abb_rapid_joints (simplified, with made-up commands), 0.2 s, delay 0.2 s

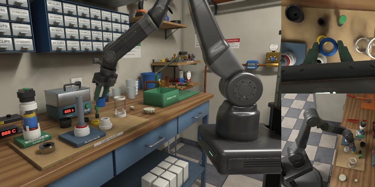R joints 9 35 90 -16 33 -147, 605 -185 138, 35 -21 -91, -51 -86 0, 43. Torso joints 499. Base. Camera 409 684 321, 1 -98 -19, -100 0 -3
MoveAbsJ [9.1,35.4,90.2,-15.9,32.9,-146.8], v10, fine, tool0;
g_MoveTo 42.7;
Set_torso [499.0];
Set_base [0.0,0.0,0.0];

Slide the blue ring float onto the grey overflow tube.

MoveAbsJ [2.1,30.1,85.2,-12.8,43.0,-150.9], v300, fine, tool0;
g_MoveTo 37.8;
